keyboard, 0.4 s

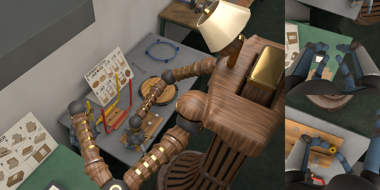R -34 1558 895, 1 100 0, -84 1 -54, 34, tips 0 -27 162, 145 0 158, 0 27 162, -145 0 158. L -289 1190 705, 0 100 0, 89 0 46, 39, tips 0 30 179, 30 0 179, 0 -29 179, -29 0 179. Base. Camera 1579, 1 75 66, 100 -1 0

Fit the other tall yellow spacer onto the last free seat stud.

R> f6
